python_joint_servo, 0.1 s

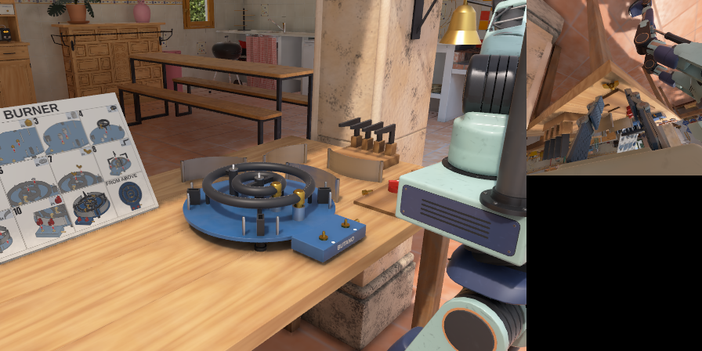R joints 65 65 -16 68 36 90 -162, 263 -418 51, 23 64 -73, -94 34 0, 50. Torso joints 379. Base. Camera -341 820 462, 73 -59 -34, -63 -78 0
arm.servo_j([1.140, 1.131, -0.284, 1.191, 0.626, 1.572, -2.820])
arm.gripper.move(0.050)
torso.move(0.379)
base.move(0.000, 0.000, 0.000)

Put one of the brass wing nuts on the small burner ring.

arm.servo_j([1.143, 1.148, -0.280, 1.177, 0.627, 1.567, -2.820])
